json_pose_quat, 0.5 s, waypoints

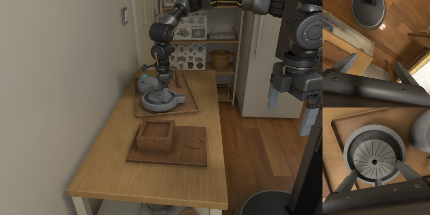R 525 -403 61, 0 0 -100, -6 -100 0, 110. L 350 200 267, 0 0 -100, 0 100 0, 110. Camera 741 632 605, -16 -85 -51, -97 22 -5
{"right": {"position": [0.525, -0.403, 0.061], "rotation": [0.002, -1.000, 0.031, -0.002], "gripper": 0.110}, "left": {"position": [0.350, 0.200, 0.267], "rotation": [0.001, -0.001, -1.000, -0.001], "gripper": 0.110}}

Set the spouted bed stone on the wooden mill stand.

{"right": {"position": [0.531, -0.402, 0.049], "rotation": [-0.002, -0.999, 0.036, 0.001]}, "left": {"rotation": [0.001, 0.000, -1.000, -0.001]}}
